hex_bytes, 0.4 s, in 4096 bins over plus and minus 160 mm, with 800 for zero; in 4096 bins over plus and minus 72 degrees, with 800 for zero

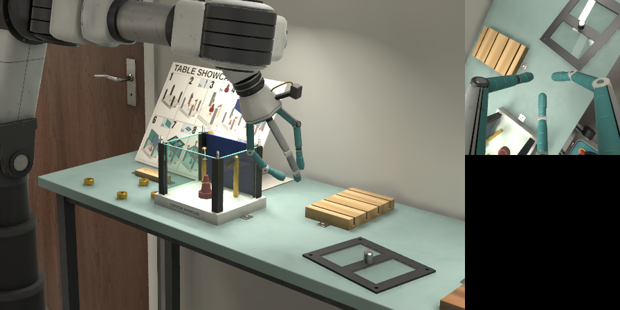R 129 483 1516, 44 88 17, -62 43 -66, 36, tips 0 -24 200, 21 12 199, -21 12 199. Base. Camera 637, 0 28 96, 100 -1 0

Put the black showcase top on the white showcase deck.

BB686EB196DA79481FCC2800800800800800800800800800800800800
